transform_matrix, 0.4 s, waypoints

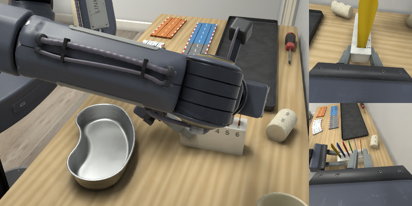R 671 -136 175, 12 86 -50, 99 -14 0, 13. L 584 -64 41, 83 0 -56, 1 -100 0, 44. Camera 687 -674 494, -24 80 -54, 96 29 0
right matrix: 0.069 0.990 0.123 0.671 0.494 -0.141 0.858 -0.136 0.867 0.001 -0.499 0.175; gripper: 0.013
left matrix: 0.562 0.007 0.827 0.584 0.006 -1.000 0.005 -0.064 0.827 0.002 -0.562 0.041; gripper: 0.044

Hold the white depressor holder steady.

right matrix: 0.070 0.990 0.125 0.671 0.495 -0.143 0.857 -0.136 0.866 0.002 -0.500 0.175
left matrix: 0.554 -0.137 0.821 0.584 -0.079 -0.991 -0.112 -0.057 0.829 -0.003 -0.559 0.041; gripper: 0.034
